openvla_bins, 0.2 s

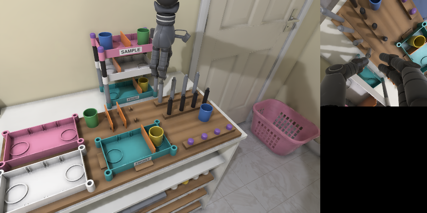R 8 -135 731, -5 76 65, -33 60 -73, 24, tips 0 -24 177, 15 23 178, -15 23 178. Base. Camera 577, 6 -75 -66

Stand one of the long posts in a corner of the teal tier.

129 119 138 128 137 135 42 128 128 128 128 128 128 128 128 128 128 128 128
